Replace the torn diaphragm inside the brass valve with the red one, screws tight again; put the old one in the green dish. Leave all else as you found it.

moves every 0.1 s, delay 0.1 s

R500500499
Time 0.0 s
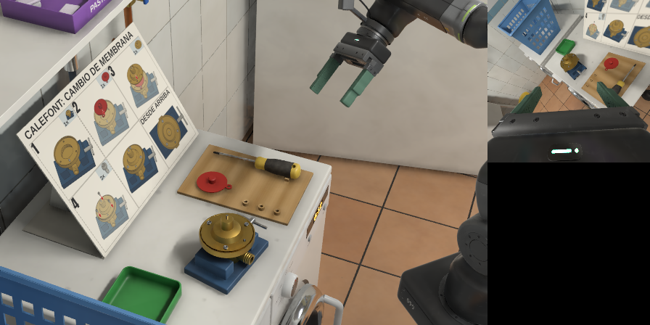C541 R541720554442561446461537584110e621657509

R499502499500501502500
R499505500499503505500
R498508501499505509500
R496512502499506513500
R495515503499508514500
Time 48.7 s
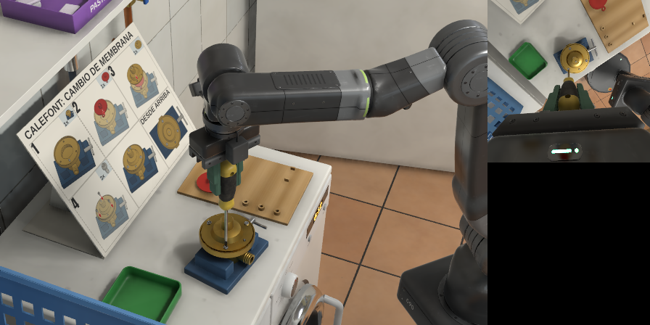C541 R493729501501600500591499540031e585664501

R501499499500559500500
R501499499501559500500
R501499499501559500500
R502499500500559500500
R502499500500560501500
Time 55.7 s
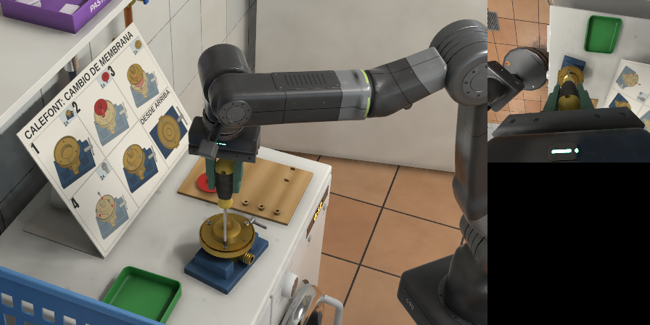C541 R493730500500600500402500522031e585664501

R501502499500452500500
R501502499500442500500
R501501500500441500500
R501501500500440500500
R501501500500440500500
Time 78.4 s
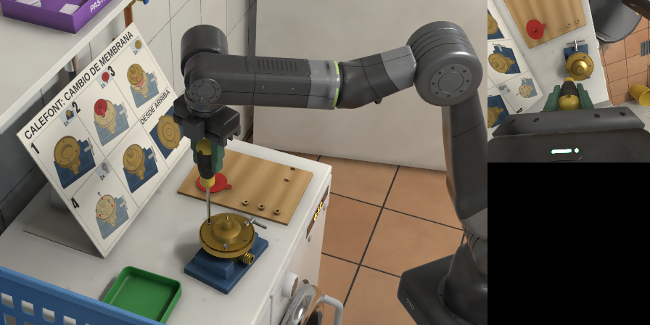C541 R485730516501600501591500458031e577667505

R501501500499444500500
R501501499499444500500
R501501499500444500500
R501501499499444500500
R501501500499443500500
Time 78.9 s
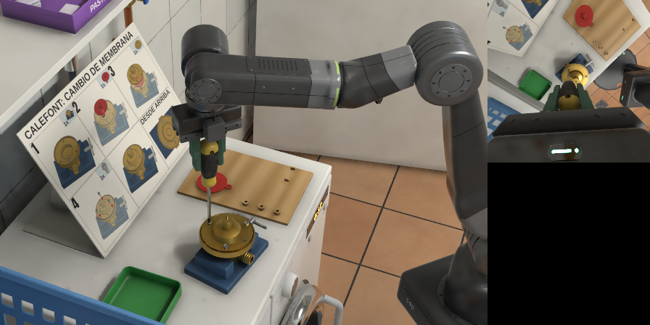C541 R485730516500600501582499558031e577667505

R501501500499443500500
R501501499500448500500
R501501499500468500500
R501501500500488500500
hold
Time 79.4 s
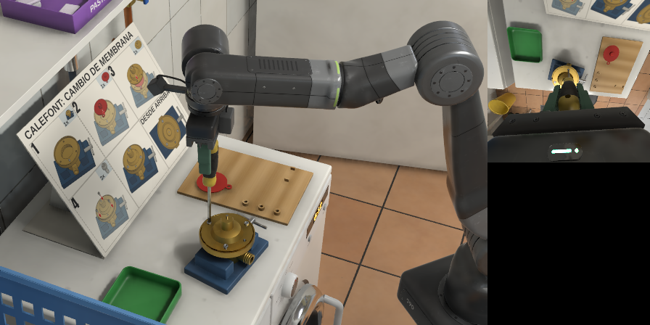C541 R485730517500600501513500599031e577667505

hold
R501498500
R501495500500504500500
R501494500500525500500
R502496500500548500500
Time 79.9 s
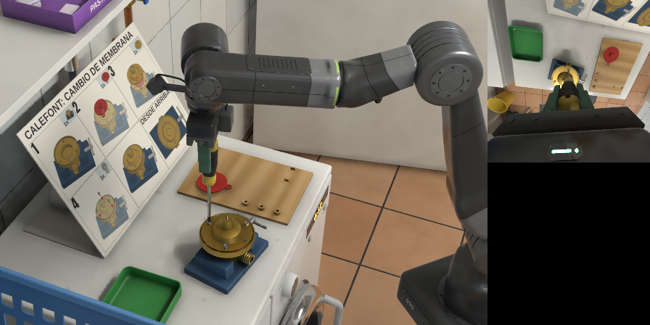C541 R485729517500600500528500596031e577667506

R502499499500557500500
R502499499500559500500
R502499499500559500500
R502499500500559500500
R502499500500559500500
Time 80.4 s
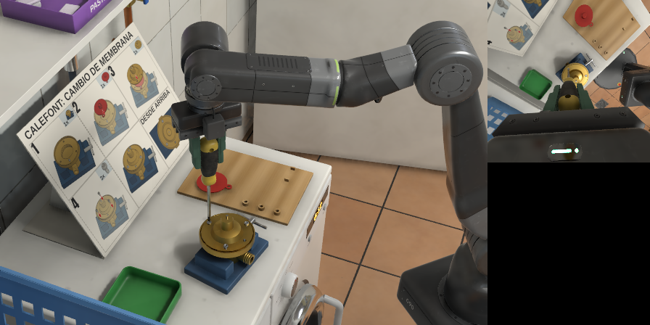C541 R485729516500600500598500518031e577667506

R502499499500559500500
R502499499500559500500
R501498499500559500500
R501498499500560500500
R501499499500560500500
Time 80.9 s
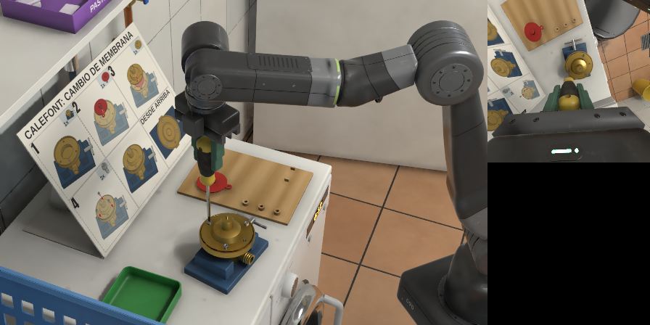C541 R485729516500600500559500419031e577667506

R501499499500559500500
R501499499500559500500
R501499499500559500500
R501499500500559500500
R501499500500559500500
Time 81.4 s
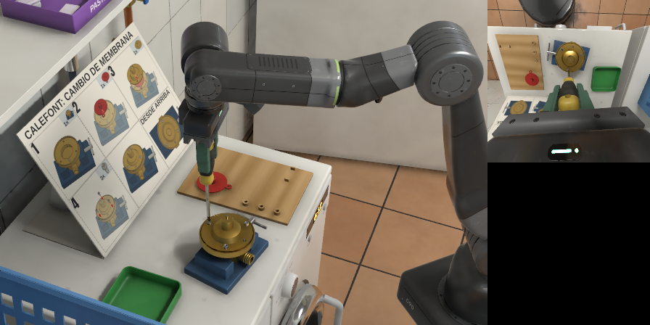C541 R485729516500600500453500412031e577667505

R501499500500559500500
R500499500500560500500
R500499500500560501500
R501499501500559501500
R502499500500555500500
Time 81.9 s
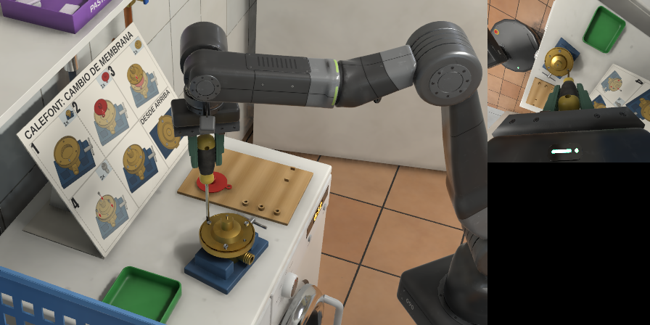C541 R485729516499600500401499515031e577667505

R502502500500534500500
R501505500500508500500
R501504500500477500500
R501502499500453500500
R501501499500442501500
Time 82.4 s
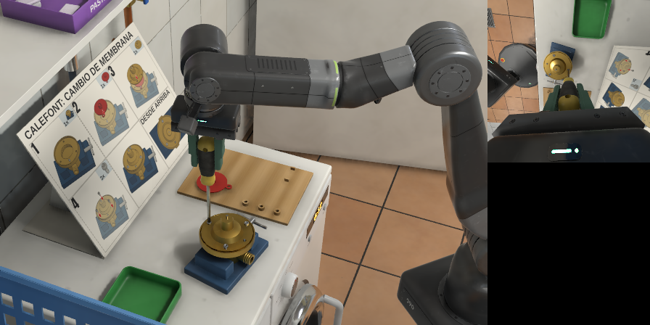C541 R485730516500600500400500499031e576667505

R501501499500440501500
R501501500500440500500
R501501499500440500500
R501501499500440501500
R501501499500440501500
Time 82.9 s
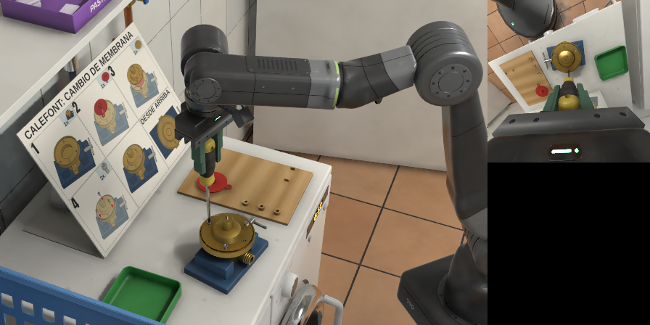C541 R485730516500600500457500410031e577667505

R501501500499440500500
R501501500499440500500
R501501499499440500500
R501501499500439500500
R501501499500439500500
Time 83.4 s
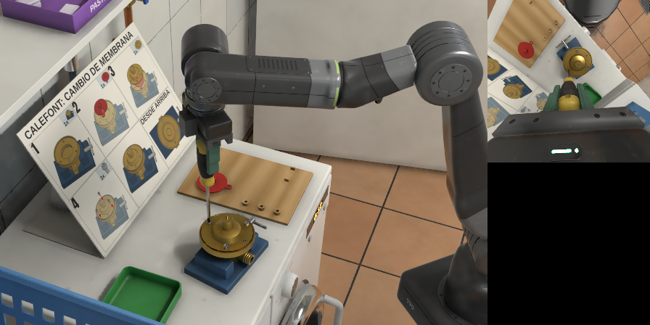C541 R485730516501600500563500422031e577667505

R501501499499440500500
R501501500499440500500
R502501500499440500500
R502501500499440500500
R501501499499440500500
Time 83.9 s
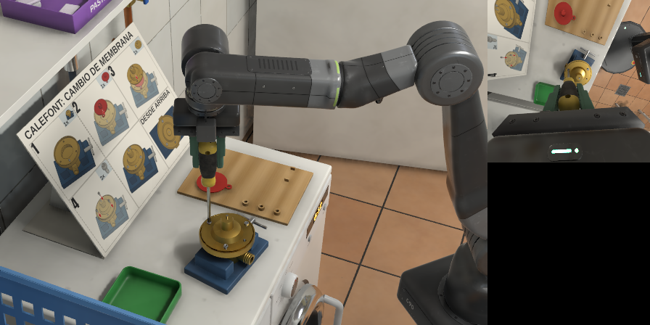C541 R485730517500600500594500533031e577667505

R501501499500440500500
R501501499500439500500
R501501500499439499500
R501501500499444499500
R501501500500465500500
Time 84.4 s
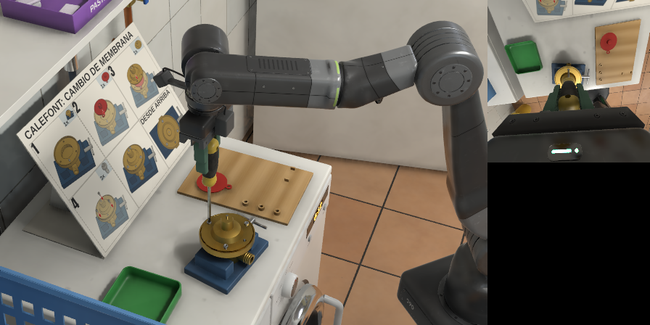C541 R485730517500600500524500597031e577667505

R502501499500487500500
hold
hold
R501498500
R501495500500504500500
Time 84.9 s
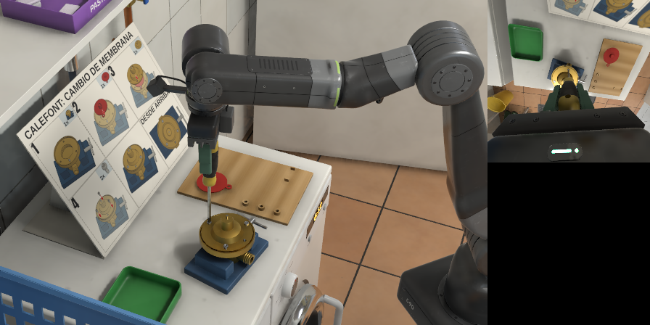C541 R485730516500600501513500599031e577667505

R501494500500525500500
R502496500500547500500
R502499500500557500500
R502499500500559500500
R502499499500559500500
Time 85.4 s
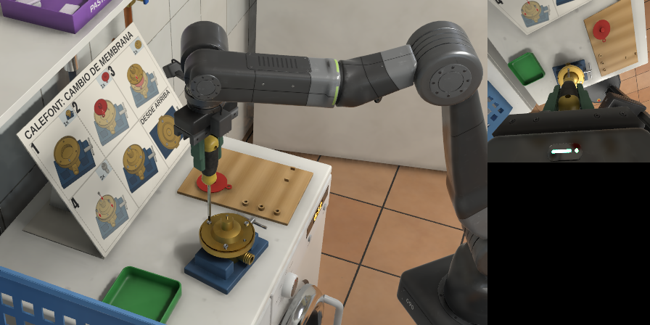C541 R485729517500600500581500559031e577667506

R502499499500559500500
R502499499500559500500
R502499499500559500500
R502499499500559500500
R501499499500559500500
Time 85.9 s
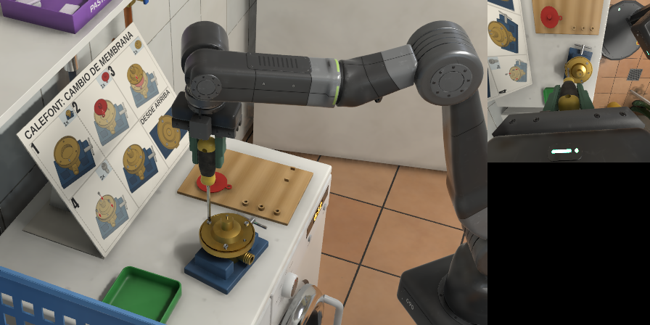C541 R485729516500600500588499453031e577667506

R501499499500560500500
R501499499500560500500
R501498499500559500500
R501498500500559500500
R501499500500559500500
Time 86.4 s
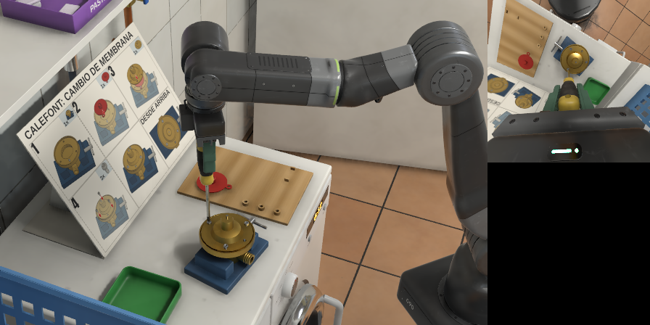C541 R485729516500600499495499400031e577667505

R501499500500559500500
R501499499500559500500
R501499500500560500500
R501499500500560500500
R501499500500559500500
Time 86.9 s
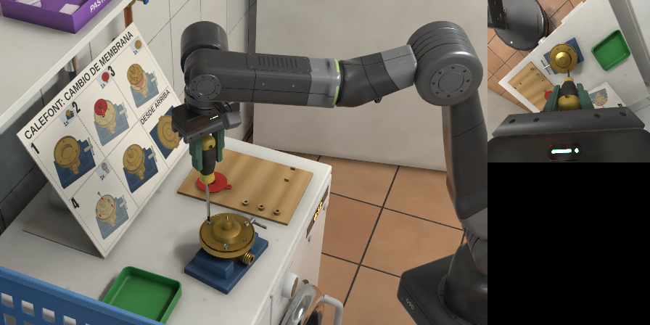C541 R485729516500600499408500461031e577667505

R501499500501559500500
R501500501501555500500
R501503500500534501500
R501505500500508501500
R501503500500477500500
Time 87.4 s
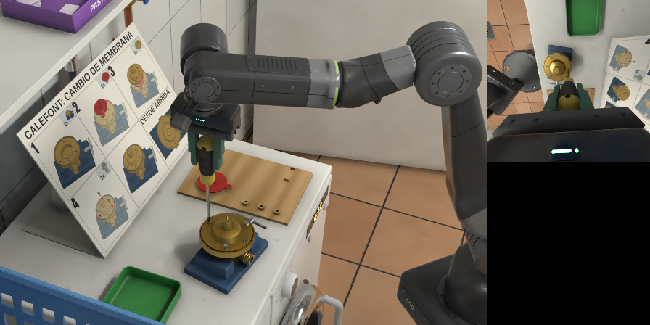C541 R485730516500600500405500532031e577667505

R501502499500453500500
R501501499500443500500
R501501500500440501500
R501501500500440500500
R501501500500440500500
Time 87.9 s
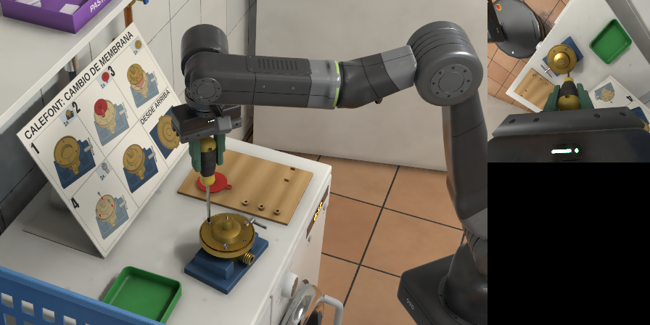C541 R485730516500600500422500438031e577667505

R501501499500440500500
R501501499500440501500
R501501499499439501500
R501501499499439500500
R501501499499440500500
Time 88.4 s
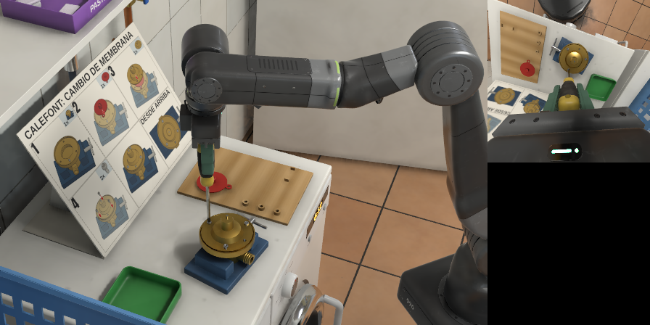C541 R485730516500600500523500403031e577667505

R501501499499440500500
R501501499499440500500
R501501499499440500500
R501501499499439500500
R502501500499439500500
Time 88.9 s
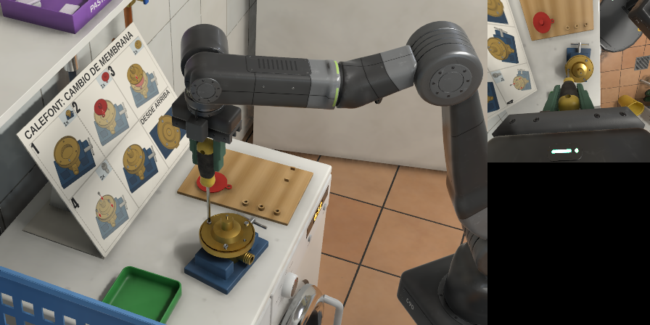C541 R485730516500600501599500489031e577667505

R502501500499440500500
R501501500499440500500
R501501499500440500500
R501501499500440500500
R501501500500440499500
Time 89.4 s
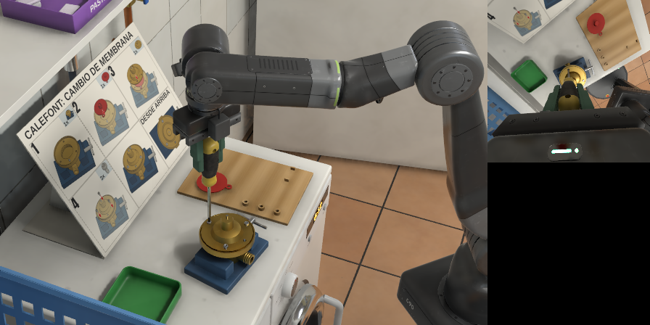C541 R485730516500600501562500578031e577667505

R501501500499444499500
R501501500499464500500
hold
R501501499500497500500
hold
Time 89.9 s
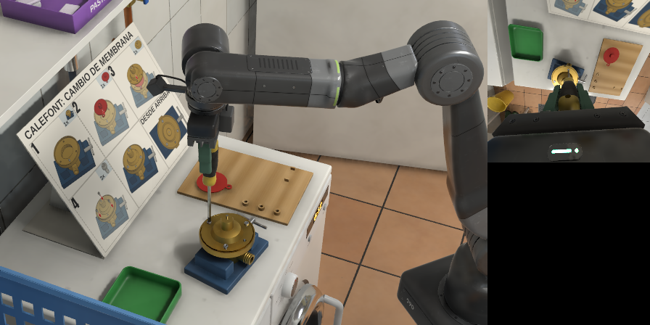C541 R485730517500600500513500599031e577667505

hold
R501498500
R501495500500504500500
R501494500500525500500
R502496500500547500500
R502499500500557500500
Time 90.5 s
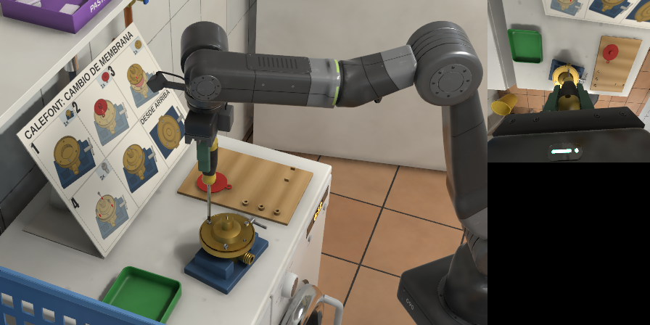C541 R485728517500600500538500593031e577667506

R502499500500559500500
R502499499500559500500
R502499499500559500500
R502499499500559500500
R502499499500560500500
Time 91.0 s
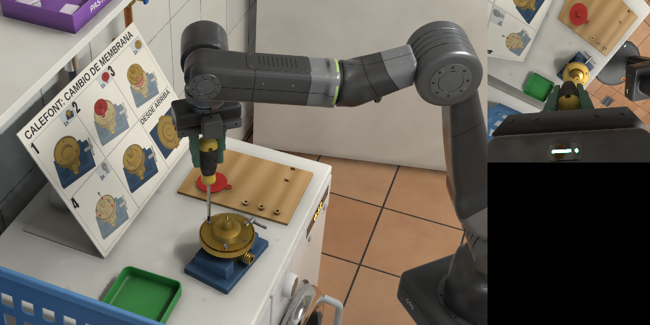C541 R485729516500600500600500507031e577667506

R502499499500560500500
R502499499500559500500
R501499499500559500500
R501498499500559500500
R501499499500559500500
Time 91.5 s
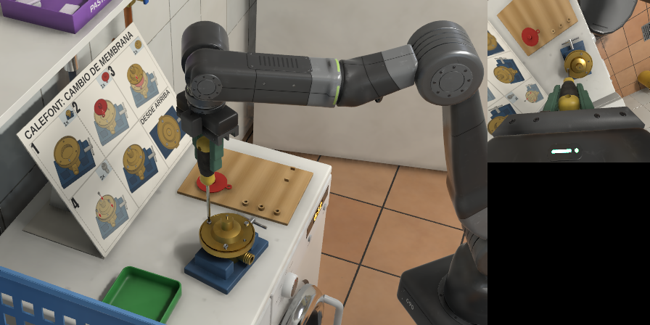C541 R485729516500600500549500413031e577667505

R501499499500559500500
R501499500500560500500
R501499500500560500500
R501499500500559500500
R500499500500559500500
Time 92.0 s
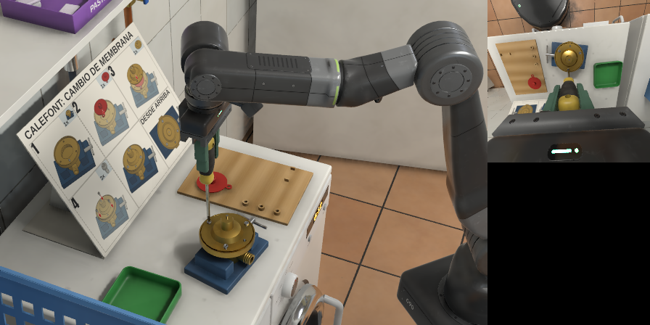C541 R485729516500600500443500418031e577667505

R500499500500559500500
R501499500500559500500
R502499500501559501500
R502499501501555501500
R501502500500535500500
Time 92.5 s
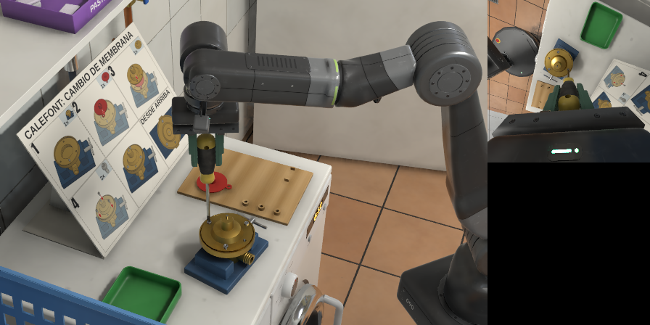C541 R485729516500600500403500524031e577667505

R501505500500509500500
R501504499500477500500
R501502499500452500500
R501502500500442500500
R501501500500440501500
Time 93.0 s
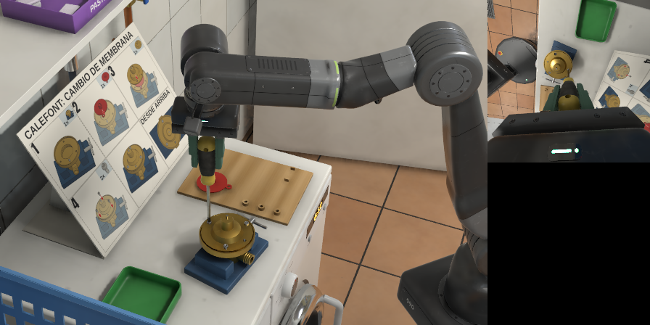C541 R485730516500600500401500488031e577667505

R501501500500440501500
R501501499500440500500
R500501499500440500500
R501501499500440500500
R501501499499440501500
